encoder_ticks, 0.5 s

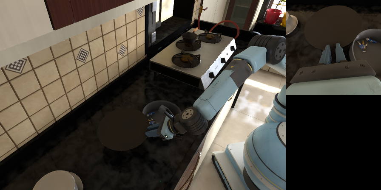R joints -98 53 21 68 -78 51 -89, -13 927 125, 40 66 -64, 88 -47 7, 20. Camera -563 1051 825, 75 -13 -65, -17 -99 0
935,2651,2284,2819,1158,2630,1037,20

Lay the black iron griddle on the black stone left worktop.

911,2742,2252,2736,1089,2570,1096,0
